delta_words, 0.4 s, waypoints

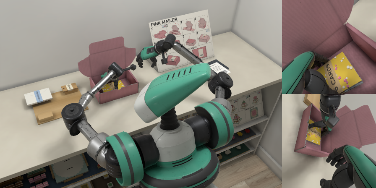R 51 948 1308, 2 94 34, -100 0 6, 44, tips 15 17 124, 21 76 125, 4 76 125, -13 77 121, -27 79 109. L -136 1064 1256, 0 100 -1, 44 -1 -90, 95, tips 15 9 124, 21 -100 126, 4 -103 125, -13 -104 121, -27 -99 105. Base. Camera 1890, 1 66 75, 100 -2 0

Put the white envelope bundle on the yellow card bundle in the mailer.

R right 0t499500500i500500500r500500500 L left 3 up 48 near 5 open 1t499500500i500498499m500500500r500500500l500498499
